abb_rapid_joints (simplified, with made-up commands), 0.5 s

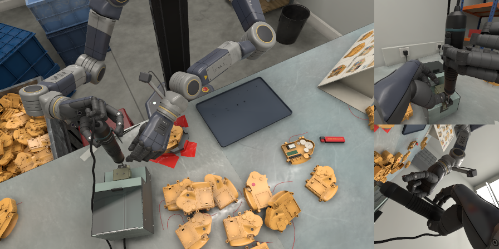R joints 59 43 -31 81 110 -77 -154, 581 -310 264, 96 28 4, -28 96 3, 39, tips 16 21 124, 24 76 125, 6 75 126, -10 43 56, -22 42 51. L joints -8 69 -72 58 38 -25 71, 592 -277 172, 5 -74 -67, -91 24 -34, 13, tips 15 -27 125, 15 -66 125, 6 -43 74, -10 -41 67, -21 -39 60. Torso joints 489. Base. Camera 883 -178 738, -50 11 -86, 28 96 -4
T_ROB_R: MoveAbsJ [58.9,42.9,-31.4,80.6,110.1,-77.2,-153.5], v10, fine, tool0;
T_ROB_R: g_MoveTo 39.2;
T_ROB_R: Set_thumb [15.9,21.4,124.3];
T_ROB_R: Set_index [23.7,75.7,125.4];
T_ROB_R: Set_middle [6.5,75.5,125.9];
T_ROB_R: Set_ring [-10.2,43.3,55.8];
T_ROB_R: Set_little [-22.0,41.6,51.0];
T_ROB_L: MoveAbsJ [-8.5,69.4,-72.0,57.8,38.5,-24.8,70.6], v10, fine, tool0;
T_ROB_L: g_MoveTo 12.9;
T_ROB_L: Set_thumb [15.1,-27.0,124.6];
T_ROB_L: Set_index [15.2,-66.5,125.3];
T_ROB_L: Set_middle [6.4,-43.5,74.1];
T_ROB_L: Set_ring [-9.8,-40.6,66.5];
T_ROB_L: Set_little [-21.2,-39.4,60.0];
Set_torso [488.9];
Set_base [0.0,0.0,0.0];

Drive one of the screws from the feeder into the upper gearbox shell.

T_ROB_R: MoveAbsJ [58.7,42.6,-31.5,80.7,110.0,-77.0,-153.7], v10, fine, tool0;
T_ROB_R: g_MoveTo 23.7;
T_ROB_R: Set_thumb [14.0,32.7,121.8];
T_ROB_R: Set_index [23.2,71.4,124.7];
T_ROB_R: Set_middle [6.1,68.9,124.5];
T_ROB_R: Set_ring [-10.4,42.6,56.3];
T_ROB_R: Set_little [-21.7,41.6,51.0];
T_ROB_L: MoveAbsJ [-8.5,69.4,-72.0,57.9,38.4,-24.9,70.6], v10, fine, tool0;
T_ROB_L: Set_thumb [15.3,-27.5,124.7];
T_ROB_L: Set_index [15.2,-66.2,124.8];
T_ROB_L: Set_middle [6.5,-43.3,74.0];
T_ROB_L: Set_ring [-9.9,-40.8,66.4];
T_ROB_L: Set_little [-21.1,-39.4,60.1];
Set_base [-0.1,0.0,0.0];
